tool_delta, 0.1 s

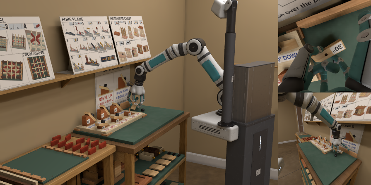R -34 592 2278, -19 98 10, 96 20 -18, 35, tips 0 -19 146, 109 -35 131, 17 23 147, -19 22 145, 20 6 93. Base. Camera 1473, 0 22 98, 100 0 0

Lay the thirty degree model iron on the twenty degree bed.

R494501496500498488485t500507496i502499498m500494498r501494498l500500500 B500500500
